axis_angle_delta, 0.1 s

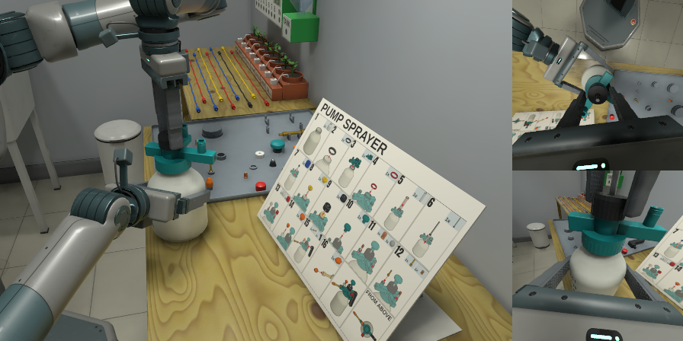R 456 188 93, 1 91 -42, 100 -1 0, 117. L 456 185 225, -1 0 -100, -70 71 0, 57. Base. Camera 836 -485 593, -25 82 -51, 96 29 0

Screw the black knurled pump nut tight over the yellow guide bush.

right rotation: -0.89 0.45 0.05 0.2; gripper: 10.7
left position: 0.0 -0.1 0.1; rotation: 0.01 0.00 1.00 41.0
base: 0.0 0.0 0.0
